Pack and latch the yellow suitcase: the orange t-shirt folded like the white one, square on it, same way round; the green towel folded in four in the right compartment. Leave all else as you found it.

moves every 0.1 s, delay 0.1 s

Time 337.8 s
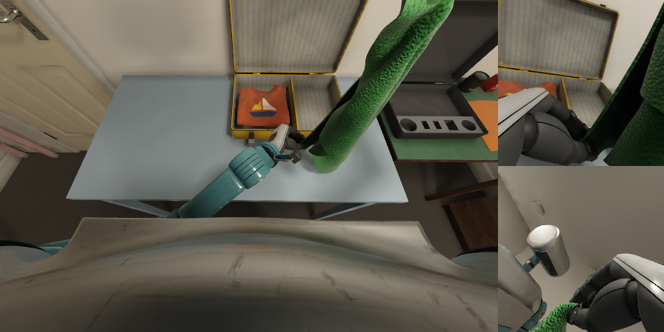C566 R552524313429547447463412472000t515542624i521556625m505549623e618530284 L540607317581557508509500400000t515461626i522444627m504448626e447609251 E501566

Lt500490497i499509497
Lt501483495i498511496m501505497
Lt501477493i498513495m501506497
hold
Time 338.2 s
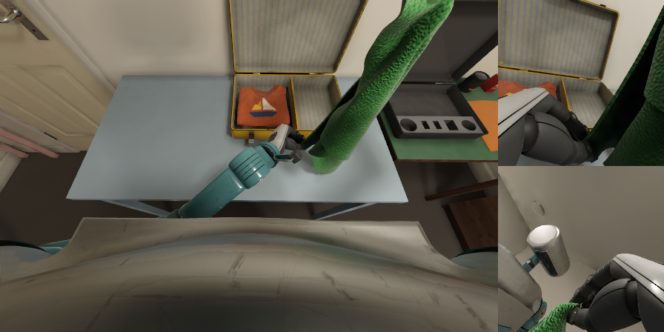C566 R552524313429547447463412472000t515542624i521556625m505549623e618530284 L540607317581557508509500400000t515461626i522446627m504451626e447609251 E501566

hold
hold
Lt501479493
hold
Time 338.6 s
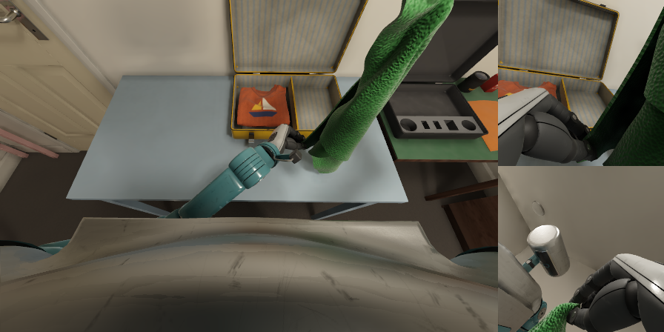C566 R552524313429547447463412472000t515542624i521556625m505549623e618530284 L540607317581557508509500400000t515460626i523447627m504451626e447609251 E501566

hold
hold
hold
hold
